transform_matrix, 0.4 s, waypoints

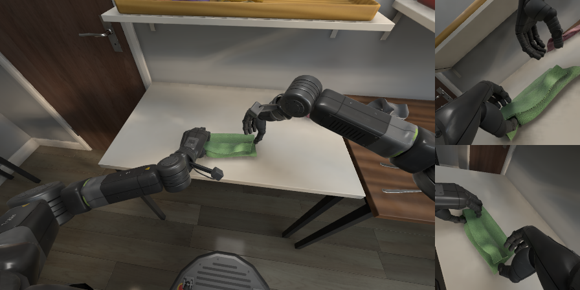R 521 -42 94, -15 7 -99, 84 53 -9, 35, tips 15 22 124, 21 72 125, 4 72 125, -13 72 121, -27 75 109. L 499 118 42, 49 -4 -87, -86 8 -50, 35, tips 15 -21 124, 21 -72 125, 4 -72 125, -13 -72 122, -27 -74 109. Base. Head 8 46. Camera 119 12 535, 62 10 -78, 14 -99 -1
right matrix: -0.514 0.844 -0.150 0.521 0.846 0.528 0.069 -0.042 0.137 -0.091 -0.986 0.094; gripper: 0.035; thumb: 0.015 0.022 0.124; index: 0.021 0.072 0.125; middle: 0.004 0.072 0.125; ring: -0.013 0.072 0.121; little: -0.027 0.075 0.109
left matrix: -0.094 -0.865 0.493 0.499 -0.996 0.083 -0.045 0.118 -0.002 -0.496 -0.869 0.042; gripper: 0.035; thumb: 0.015 -0.021 0.124; index: 0.021 -0.072 0.125; middle: 0.004 -0.072 0.125; ring: -0.013 -0.072 0.122; little: -0.027 -0.074 0.109
base: 0.000 0.000 0.000
head: 0.141 0.802

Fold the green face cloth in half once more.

right matrix: -0.514 0.844 -0.150 0.521 0.847 0.528 0.068 -0.042 0.137 -0.092 -0.986 0.094; thumb: 0.015 0.021 0.124; ring: -0.012 0.072 0.121
left matrix: -0.086 -0.862 0.500 0.512 -0.996 0.076 -0.040 0.120 -0.004 -0.502 -0.865 0.040; gripper: 0.036; middle: 0.004 -0.073 0.125; little: -0.028 -0.074 0.109
head: 0.143 0.802
